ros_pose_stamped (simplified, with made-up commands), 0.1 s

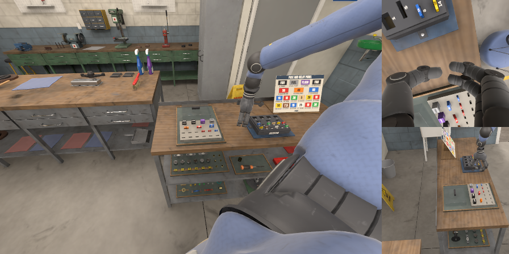R 459 -704 84, -1 0 -100, -58 82 0, 12, tips 0 -18 158, 15 17 160, -15 16 160. Base. Head -37 40. Camera 120 -60 612, 61 -46 -65, -61 -80 0
pose: {position: {x: 0.4589, y: -0.7037, z: 0.0841}, orientation: {x: 0.303, y: -0.953, z: 0.000, w: 0.005}}
gripper: {position: 0.0121}
thumb: {thumb_x: 0.0000, thumb_y: -0.0181, thumb_z: 0.1583}
index: {index_x: 0.0152, index_y: 0.0165, index_z: 0.1602}
middle: {middle_x: -0.0152, middle_y: 0.0163, middle_z: 0.1603}
base: {forward: 0.0000, left: 0.0000, turn_left: 0.000}
head: {pan: -0.650, tilt: 0.700}

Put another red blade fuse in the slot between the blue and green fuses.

pose: {position: {x: 0.4887, y: -0.6577, z: 0.0837}, orientation: {x: 0.307, y: -0.952, z: 0.001, w: -0.001}}
gripper: {position: 0.0126}
thumb: {thumb_x: 0.0000, thumb_y: -0.0188, thumb_z: 0.1589}
index: {index_x: 0.0152, index_y: 0.0167, index_z: 0.1601}
middle: {middle_x: -0.0152, middle_y: 0.0160, middle_z: 0.1603}
head: {pan: -0.648, tilt: 0.701}
